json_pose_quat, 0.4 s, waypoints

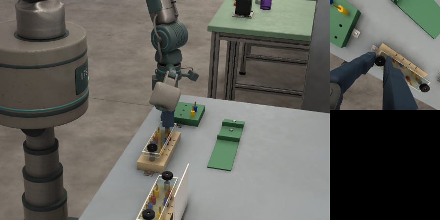R 471 -261 66, 2 -1 -100, 17 -98 1, 24. Camera 601 -1638 752, -9 90 -43, 99 11 3
{"arm": {"position": [0.471, -0.261, 0.066], "rotation": [0.005, 0.996, 0.087, 0.008], "gripper": 0.024}}

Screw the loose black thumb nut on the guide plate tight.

{"arm": {"position": [0.471, -0.262, 0.066], "rotation": [0.004, 0.996, 0.087, 0.007], "gripper": 0.039}}
